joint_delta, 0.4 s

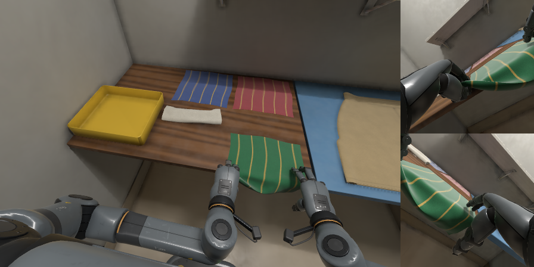R joints 12 88 -77 131 -52 -60 126, 411 -241 -10, 51 -1 -86, 86 1 51, 96, tips 16 -13 122, 29 106 123, 6 107 125, -13 40 66. L joints 21 29 -85 114 -53 -89 96, 411 -27 11, 62 -1 -78, -78 -2 -62, 0, tips 18 -44 121, 24 -58 124, 6 -54 122, -14 -43 57. Torso joints 597. Base. Head 11 50. Camera 125 15 547, 62 13 -77, 20 -98 0

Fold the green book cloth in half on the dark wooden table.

R499494499493497501502499t500500500i500500500m500500500r500501500 Lt501489496i499509497m500504498r500500500 B500500500
